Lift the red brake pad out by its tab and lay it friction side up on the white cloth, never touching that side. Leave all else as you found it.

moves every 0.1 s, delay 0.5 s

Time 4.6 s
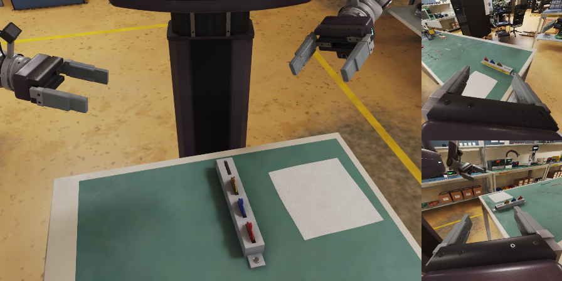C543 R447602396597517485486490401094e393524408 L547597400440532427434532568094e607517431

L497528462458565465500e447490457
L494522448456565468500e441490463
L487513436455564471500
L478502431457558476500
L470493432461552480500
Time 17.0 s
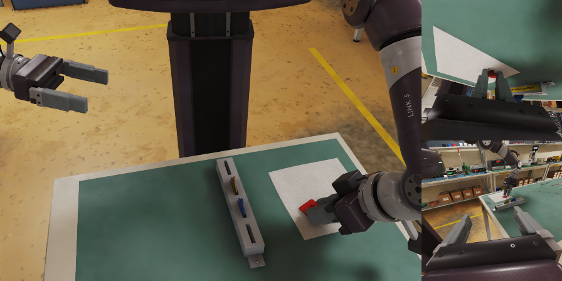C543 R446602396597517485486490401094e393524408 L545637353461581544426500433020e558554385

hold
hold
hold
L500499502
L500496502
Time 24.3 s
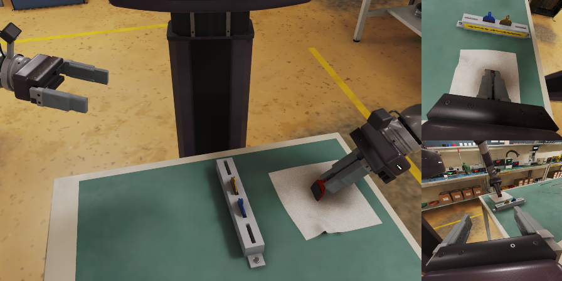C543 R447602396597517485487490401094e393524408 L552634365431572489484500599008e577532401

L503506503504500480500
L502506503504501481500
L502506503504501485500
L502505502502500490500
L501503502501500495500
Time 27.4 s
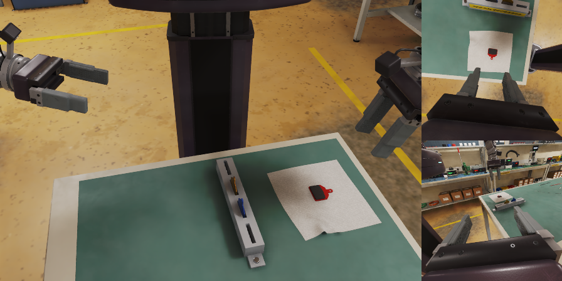C543 R447602396597517485486490401094e393524408 L566610368466594495484500599050e570499407

hold
hold
hold
hold
hold
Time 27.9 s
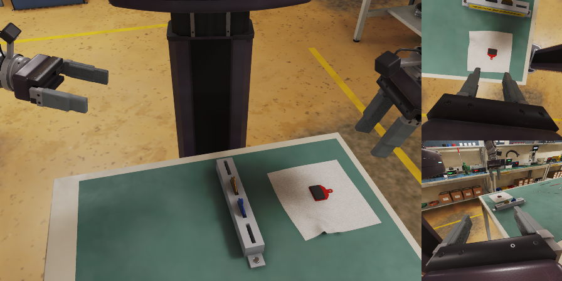C543 R447602396597517485486490401094e393524408 L566610368466594495484500599050e570499407

hold
hold
hold
hold
hold
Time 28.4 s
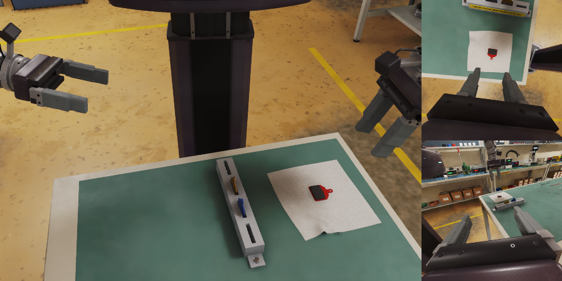C543 R447602396597517485486490401094e393524408 L566610368466594495484500599050e570499407

done
